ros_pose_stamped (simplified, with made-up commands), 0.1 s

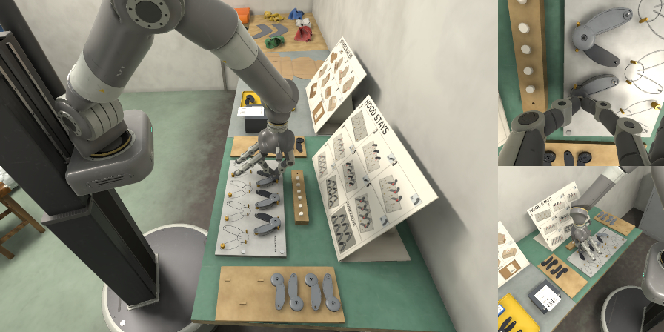R 532 -70 860, -4 2 -100, -95 32 4, 0, tips 0 -13 176, 30 125 157, 0 10 178, -30 125 157. Base. Camera 307 -674 1485, 16 71 -68, 96 -27 -6
pose: {position: {x: 0.5324, y: -0.0698, z: 0.8597}, orientation: {x: 0.584, y: -0.812, z: -0.017, w: 0.011}}
gripper: {position: 0.0000}
thumb: {thumb_x: 0.0000, thumb_y: -0.0126, thumb_z: 0.1759}
index: {index_x: 0.0303, index_y: 0.1245, index_z: 0.1572}
middle: {middle_x: 0.0000, middle_y: 0.0097, middle_z: 0.1781}
ring: {ring_x: -0.0303, ring_y: 0.1245, ring_z: 0.1572}
base: {forward: 0.0000, left: 0.0000, turn_left: 0.000}

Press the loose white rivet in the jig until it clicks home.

pose: {position: {x: 0.5323, y: -0.0697, z: 0.8595}, orientation: {x: 0.584, y: -0.812, z: -0.017, w: 0.010}}
thumb: {thumb_x: 0.0000, thumb_y: -0.0096, thumb_z: 0.1749}
index: {index_x: 0.0303, index_y: 0.1235, index_z: 0.1572}
middle: {middle_x: 0.0000, middle_y: 0.0057, middle_z: 0.1761}
ring: {ring_x: -0.0303, ring_y: 0.1235, ring_z: 0.1572}
